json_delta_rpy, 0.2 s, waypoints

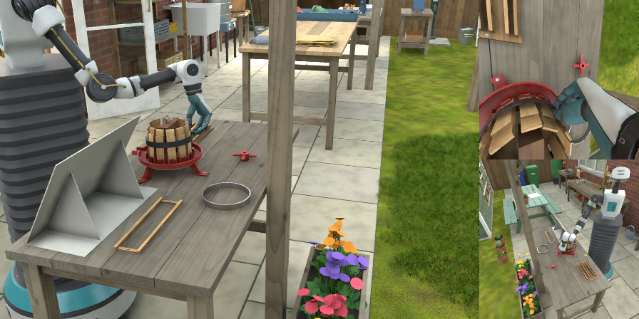R 425 -431 898, -55 -22 -81, 83 -8 -55, 1, tips 16 37 125, 20 54 125, 4 52 124, -13 49 122, -28 51 109. Base. Camera -335 -1924 1509, 50 77 -40, 84 -55 -1

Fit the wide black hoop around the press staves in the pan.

{"arm": {"position": {"x": 0.9, "y": 1.0, "z": -14.3}, "rotation": {"roll": 0.0, "pitch": 1.3, "yaw": 0.0}, "grip": 0.00, "thumb": {"thumb_x": -0.9, "thumb_y": 14.2, "thumb_z": -5.1}, "index": {"index_x": -0.2, "index_y": -7.0, "index_z": -2.6}, "middle": {"middle_x": 1.0, "middle_y": -4.6, "middle_z": -2.3}, "ring": {"ring_x": 0.0, "ring_y": 0.8, "ring_z": -0.3}, "little": {"little_x": 0.1, "little_y": 0.0, "little_z": 0.0}}, "base": {"forward": 0.1, "left": 0.0, "turn_left": 0.0}}
